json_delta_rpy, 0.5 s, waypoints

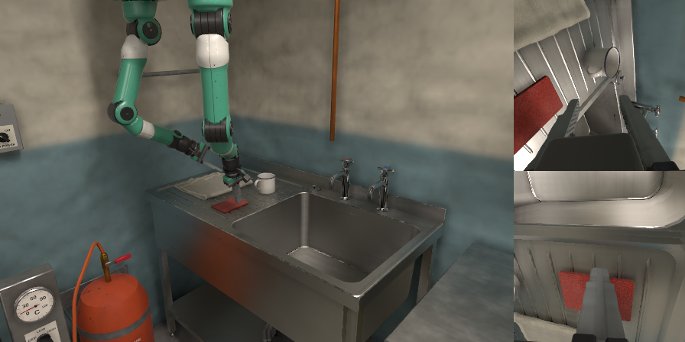R 211 -33 960, 28 16 -95, -96 13 -26, 0. L 262 122 1073, 78 -30 -55, 55 -11 83, 50. Base. Camera -697 -1099 1552, 66 69 -32, 72 -70 -3

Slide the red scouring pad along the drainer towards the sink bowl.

{"right": {"position": {"x": 0.1, "y": -0.2, "z": -0.1}, "rotation": {"roll": 0.0, "pitch": 0.0, "yaw": -0.1}}, "left": {"position": {"x": -0.2, "y": -0.1, "z": -0.2}, "rotation": {"roll": 0.1, "pitch": 0.0, "yaw": -0.1}}, "base": {"forward": 10.3, "left": 44.7, "turn_left": 2.9}}
